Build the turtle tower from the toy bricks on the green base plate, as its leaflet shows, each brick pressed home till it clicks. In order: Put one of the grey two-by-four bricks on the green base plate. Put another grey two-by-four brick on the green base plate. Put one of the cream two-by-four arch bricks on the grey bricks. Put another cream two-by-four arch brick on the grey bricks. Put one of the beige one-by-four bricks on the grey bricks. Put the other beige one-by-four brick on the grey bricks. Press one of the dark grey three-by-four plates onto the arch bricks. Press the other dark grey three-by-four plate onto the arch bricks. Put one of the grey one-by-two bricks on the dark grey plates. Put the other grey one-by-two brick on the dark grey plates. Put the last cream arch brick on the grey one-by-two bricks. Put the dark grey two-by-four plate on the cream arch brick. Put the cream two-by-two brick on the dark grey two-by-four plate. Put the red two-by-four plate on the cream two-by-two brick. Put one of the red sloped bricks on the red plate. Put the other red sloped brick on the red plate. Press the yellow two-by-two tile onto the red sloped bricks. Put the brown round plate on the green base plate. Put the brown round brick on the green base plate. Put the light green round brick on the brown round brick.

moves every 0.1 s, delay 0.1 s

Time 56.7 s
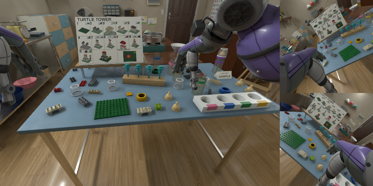C534 R537549342500600500477500597096t515488623i521606624m504606625r487607622e597545290 L440534306500600500524500403096t515512623i521394624m504394625r487393622e388515242 E486534

hold
R500498500 L500498500
R500493500e502491498 L500493500e501502505
R500486499e503483497 L500486499e502501508
R500480499e502478496 L500481499e503496508
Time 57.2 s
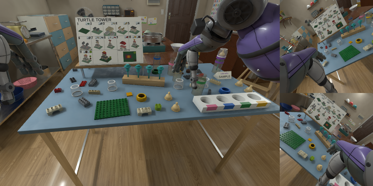C534 R537548342500600500477500597096t515488623i521606624m504606625r487607622e598544290 L440534307500600500524500403096t515512623i521394624m504394625r487393622e389518244 E486534

R500476499e501475497 L500476499e504490507
R500472500501500500500e500472498 L500472500e505486507
R500476501e500476498 L500476500501500500500e504486505
R500478500e500477498 L501478500e504486503
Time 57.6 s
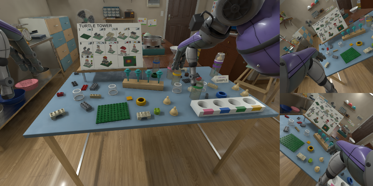C534 R537546344500600501477499597096t515488623i521606624m504606625r487607622e597542292 L440532308500600500524500403096t515512623i521394624m504394625r487393622e390521249 E486534

R500482500e500480498 L500482500e503487502
R501482500e500481498 L500483500e503487502
R500482500e500481498 L500482500e503486502
R500479500e499479498 L500479500e504485503
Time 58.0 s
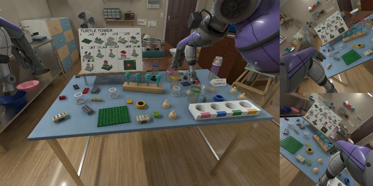C534 R536546345500600501477499597096t515488623i521606624m504606625r487607622e597541292 L439531310500600501523501403096t515512623i521394624m504394625r487393622e391523251 E486534

R500478500e500477498 L500478500e504484503
R500480500e500478498 L500480500e504484502
R500482500e500481498 L500483500e503486502
R500482500e500481498 L500482500e503486502
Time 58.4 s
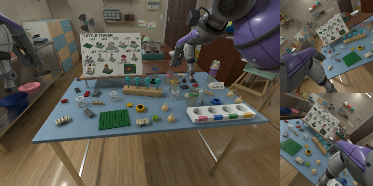C534 R536545347500600501477499597096t515488623i521606624m504606625r487607622e596540293 L439531312500600501524501403096t515512623i521394624m504394625r487393622e392525254 E486534

R500484500e500482497 L500483500e503486501
R500481500e500479497 L500481500e504485501
R500478500e500476496 L500478500e504483502
R500480500e501475495 L500481501e505484501
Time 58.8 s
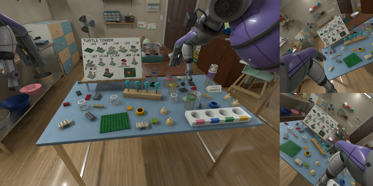C534 R535546349500600501477499597096t515488623i521606624m504606625r487607622e595540294 L438531314500600501524501403096t515512623i521394624m504394625r487393622e393528256 E486534

R500485501e502476494 L500485501e504486499
R500493501499500500500e502484495 L500493501499500500500e504495502
R500499501 L500499501e503503503
R500502500
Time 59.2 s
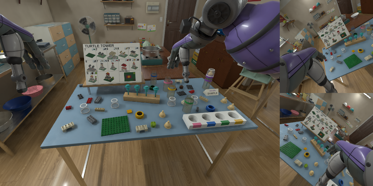C534 R535550352500600500477500597096t515488623i521606624m504606625r487607622e596541295 L438535317501600500524500403096t515512623i521394624m504394625r487393622e394533259 E486534

hold
hold
hold
hold
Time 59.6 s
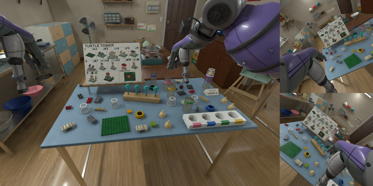C534 R535550352500600500477500597096t515488623i521606624m504606625r487607622e596541295 L438535317500600500523500403096t515512623i521394624m504394625r487393622e394533259 E486534

R498500500500500501500
R495501499499500503500
R490504497498499506500
R485506495497498510500
R481507493496498513500
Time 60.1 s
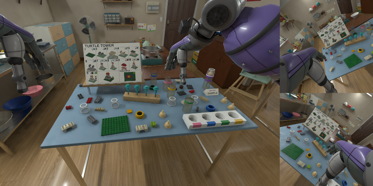C534 R530551351491600497475500597096t515488623i521606624m504606625r487607622e596543295 L438535317500600500523500403096t515512623i521394624m504394625r487393622e394532259 E486534

R477507491494499516500
R473506489492499520500
R469505486490499523500
R468502483488499526500
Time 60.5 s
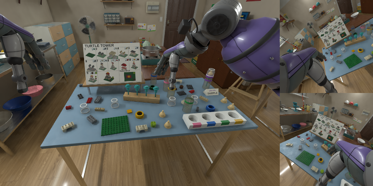C534 R519554346465593487473504596096t515488623i521606624m504606625r487607622e596548294 L438535317500600500523500403096t515512623i521394624m504394625r487393622e394532259 E486534

R467499480485500530500
R469494479482501532500
R472488478479502534500
R475481479475504537500
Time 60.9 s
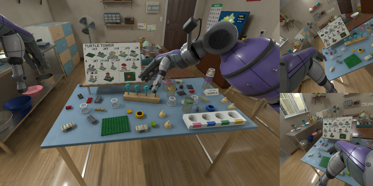C534 R504550336429562467470515594096t515488623i521606624m504606625r487607622e597557290 L438535317500600500523500403096t515512623i521394624m504394625r487393622e394532259 E486534

R482476482472505538500
R491471486468505539500
R501467492465506541500
R512466499461507542500
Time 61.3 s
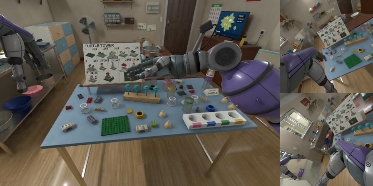C534 R498536330408497461462537585096t515488623i521606624m504606625r487607622e599568283 L438535317500600500523500403096t515512623i521394624m504394625r487393622e394532259 E486534

R524468508458507543500e508523474
R535473516457507543500e509521472
R546481524455508544500e509520470
R556492530453509545500
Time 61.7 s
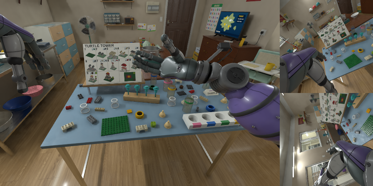C534 R516521339436423503438553557096t515488623i521606624m504606625r487607622e603577272 L438535317500600500523500403096t515512623i521394624m504394625r487393622e394533259 E486534

R564505534452509547500
R571520536450510551500
R571537532451511553500
R567551525453512553500
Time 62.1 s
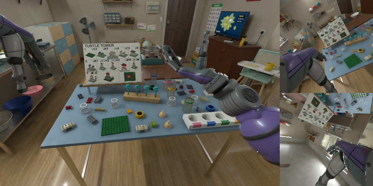C534 R544528354494420560414535538096t515488623i521606624m504606625r487607622e606584257 L438535317500600500523500403096t515512623i521394624m504394625r487393622e394532259 E486534

R564565516455514554500e499515468
R559574505459516553500e498513469
R555581493461519553500e497512469
R549580482464522552500e497509472
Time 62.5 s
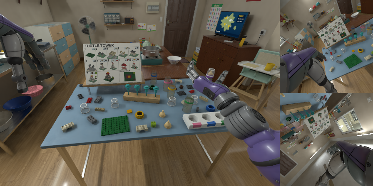C534 R574565356554497584417486554096t515488623i521606624m504606625r487607622e605589244 L438535317500600500523500403096t515512623i521394624m504394625r487393622e394532259 E486534

R540569476467522549500e500504480
R530553477470521546500e503498491
R517531482475516538500e506494503
R507514486479511532500e507491510
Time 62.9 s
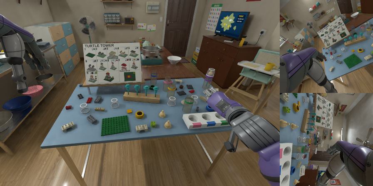C534 R585586347557557559446471579096t515488623i521606624m504606625r487607622e606589239 L438535317500600500523500403096t515512623i521394624m504394625r487393622e394532259 E486534

R499505487482507527500e508490512
R495499487484505524500e507489512
R492497485484504521500e507489511
R490495483485503519500e506490510
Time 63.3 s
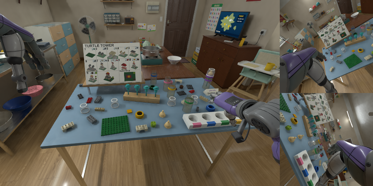C534 R582588339532588535465477591096t515488623i521606624m504606625r487607622e609585243 L438535317500600500523500403096t515512623i521394624m504394625r487393622e394532259 E486534

R489494482485502517500e506490509
R490493482486501515500e505491508
R491492482487500512500e505491507
R491492482488499511500e504492506
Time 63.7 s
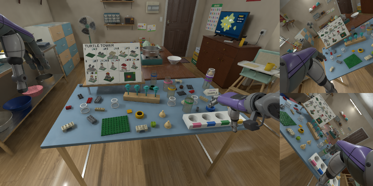C534 R577586332515597518469487594096t515488623i521606624m504606625r487607622e611581246 L438535317500600500523500403096t515512623i521394624m504394625r487393622e394532259 E486534

R491491483490499509500
R492492484491499507500
R494494487492499506500
R496494489493499505500
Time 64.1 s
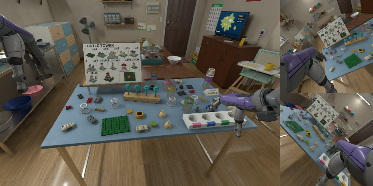C534 R574583325503600505469496595096t515488623i521606624m504606625r487607622e612579248 L438535317500600500523500403096t515512623i521394624m504394625r487393622e394533259 E486534

R497495492495500503500
R498497494497500502500
R499499497498500501500
hold
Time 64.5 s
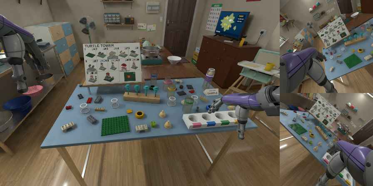C534 R573581322500600500469500595096t515488623i521606624m504606625r487607622e613578249 L438535317500600500523500403096t515512623i521394624m504394625r487393622e394533259 E486534

R500500500
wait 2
E503504
E517522
E537548
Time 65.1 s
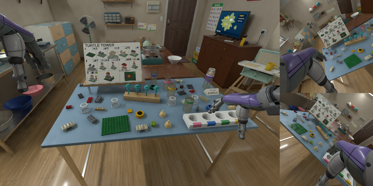C535 R574581321500600500470500595096t515488623i521606624m504606625r487607622e613577247 L439534318500600500522500402096t515512623i521394624m504394625r487393622e394532261 E487535

E552568
E552568
E536547
hold
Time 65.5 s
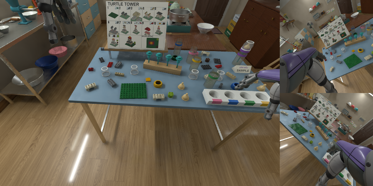C551 R592575306500600500491500600096t515488623i521606624m504606625r487607622e615571226 L460528331500600500501500400096t515512623i521394624m504394625r487393622e404526285 E499551

hold
hold
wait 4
Lr500502501
Li501500500m501500500r500525500
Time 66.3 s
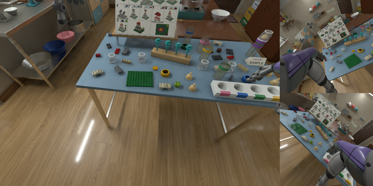C552 R593575305500600500492500600096t515488623i521606624m504606625r487607622e615571224 L461528332500600500500500400096t515512623i521394624m504394625r487393622e405525287 E500552

Li502500500m502500500r501555484
Lr502560458
Li502500500r502540445
Lr502513463
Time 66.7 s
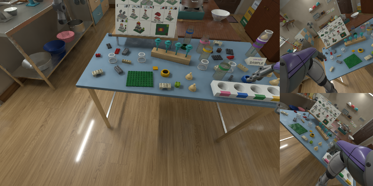C552 R593575305500600500492500600096t515488623i521606624m504606625r487607622e615571224 L461528332500600500500500400096t515512623i523395624m506394625r489458584e405525287 E500552

Lr501502483
Lr500500495
hold
B503503496
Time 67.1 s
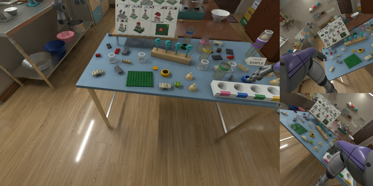C552 R593575305500600500492500600096t515488623i521606624m504606625r487607622e615571224 L461528332500600500500500400096t515512623i524395624m506394625r490460566e405526287 E500552

B508508490
B513514482
B518519475
B522523469
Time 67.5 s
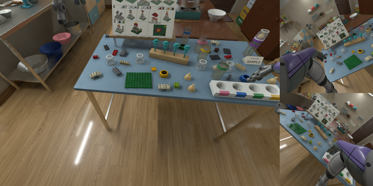C552 R593575305500600500492500600096t515488623i521606624m504606625r487607622e615571225 L461528332500600500500500400096t515512623i524395624m506394625r490460566e405525287 E500552

B526526465
B530530459
B533533456
R499500501 B536535453
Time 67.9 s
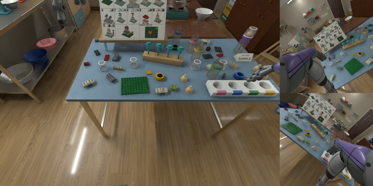C552 R593574305500600500492500600096t515488623i521606624m504606625r487607622e617571225 L461528332500600500500500400096t515512623i524395624m506394625r490460566e405525283 E500552

B536535452
B537535451
B536535451
B535535453
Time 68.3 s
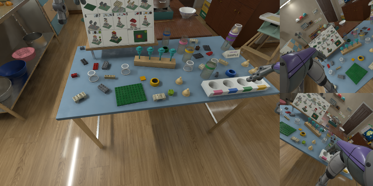C552 R593574305500600500492500600096t515488623i521606624m504606625r487607622e615571224 L461528332500600500500500400096t515512623i524395624m506394625r490460566e405525287 E500552

B533533456
B531530459
B526526464
B522522470
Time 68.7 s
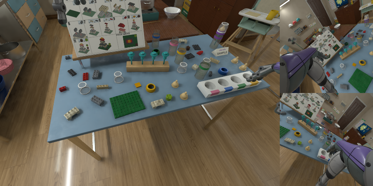C552 R593574304500600500492500600096t515488623i521606624m504606625r487607622e615571224 L461528332500600500500500400096t515512623i524395624m506394625r490460566e405525286 E500552

L501499498 B518518476
B512513483
B507508489
hold
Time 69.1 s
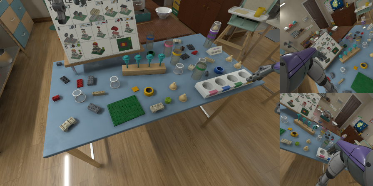C552 R593574304500600500492500600096t515488623i521606624m504606625r487607622e615571224 L461528332500600500500500400096t515512623i524395624m506394625r490460566e405525286 E500552

hold
hold
hold
hold
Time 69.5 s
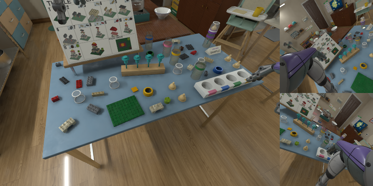C552 R593574305500600500492500600096t515488623i521606624m504606625r487607622e615571224 L461528332500600500500500400096t515512623i524395624m506394625r490460566e405526287 E500552

L496512505t500496501i500507501m500504500e493500494
L493524511500499500500t500491501i500508501m500509500e484500487
L488538517t500489501i500507501m500512500e481507484
L485546520500498500500t500494500i500505500m500505500e484517486
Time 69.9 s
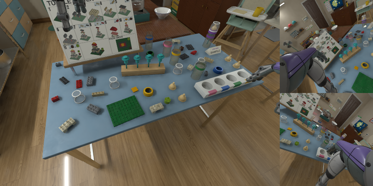C552 R593574305500600500492500600096t515488623i521606624m504606625r487607622e615571224 L458537336500600500500500400087t515504624i524402625m506402625r490460566e400526282 E500552

L483552523500498500500t500495500i500505500m500505500e486524487
L484553523500498500500t500496501i500502500m500502500
L484553523501498500500t500489501i500504501m500506500r500500498
L484552523501498500500t500498500i500501500m500501500r501500500
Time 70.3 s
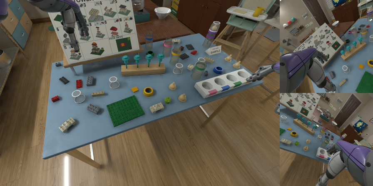C552 R593574304500600500492500600096t515488623i521606624m504606625r487607622e615571224 L451562347500600500504500400072t515495625i524407626m506408625r490460565e396536278 E500552

L483552523t500495500i500503500m500502500r500500499
L484552523501498500500t500505499i500499499m500499500r500500501
L484552523501498500500
L484553523500498500500
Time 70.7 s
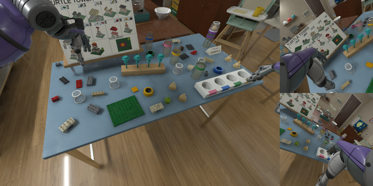C552 R593574305500600500492500600096t515488623i521606624m504606625r487607622e615571224 L444584356500600499506499400075t515498624i524407625m506408625r490460566e395546276 E500552

L483553524501498500500
L484552524501498500500
L484554523501498500500
L486552522501498500500
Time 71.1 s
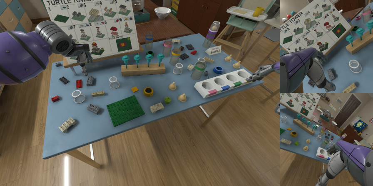C552 R593574304500600500492500600096t515488623i521606624m504606625r487607622e615571224 L438603365500600499508499400076t515499624i524407625m506408625r490460566e399554277 E500552

L488550518501498500500
L492544512e514514505
L496534506
L500523502
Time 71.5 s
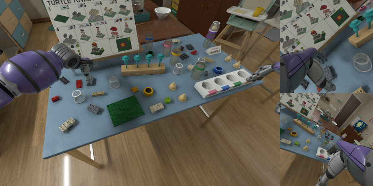C552 R593575305500600500492500600096t515488623i521606624m504606625r487607622e615571224 L434622371500600500510500400076t515499624i524407625m506408625r490460566e405561279 E500552

L500514500
hold
hold
hold
L494506505500499500500
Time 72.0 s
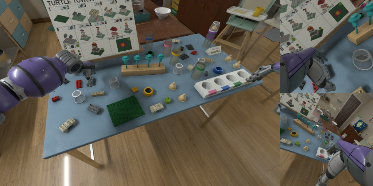C552 R593575305500600500492500600096t515488623i521606624m504606625r487607622e615571224 L434625371500600500510500401076t515499624i524407625m506408625r490460566e406563279 E500552

L488512510
L483515513
L483514513500500501500t500496500i500504500m500503500
L488514509t500493500i500506500m500505500
